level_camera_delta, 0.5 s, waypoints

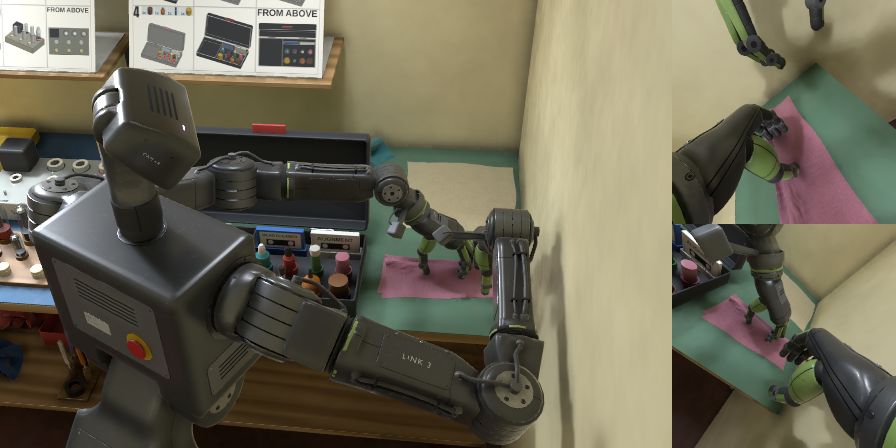R 227 1012 1081, 0 100 1, 4 -1 100, 49, tips 14 15 125, 21 79 125, 4 79 126, -12 80 122, -28 82 110. L 171 1102 1194, 2 100 -1, -99 2 14, 53, tips 15 -13 125, 21 -81 126, 4 -81 125, -13 -82 121, -28 -83 110. Base. Camera 1953, -2 63 77, 100 4 0

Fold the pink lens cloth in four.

R500500500500500500501t500500500i500500500m500499500r500499500l500500500 L500512502500500500501t500500500i500501500m500501500r500501500l500500500 B500500500
